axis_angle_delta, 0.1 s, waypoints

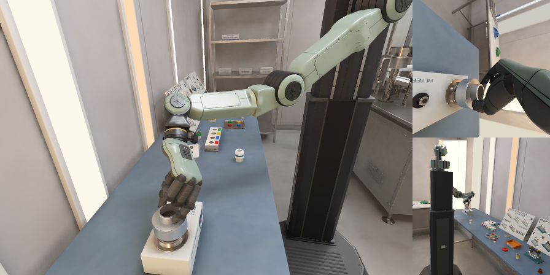R 594 -562 161, 44 -36 -82, 63 78 0, 27, tips 20 25 148, 20 87 150, 8 54 76, -14 51 68. Base. Camera 966 -377 532, -89 -21 -41, -21 98 -4

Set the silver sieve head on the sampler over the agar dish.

position: -0.1 0.0 -1.5; gripper: 1.1; thumb: 0.1 1.5 -0.3; index: 0.2 -1.4 -0.3; middle: 0.0 0.0 0.0; ring: 0.0 0.0 0.0
base: 0.0 0.0 0.0
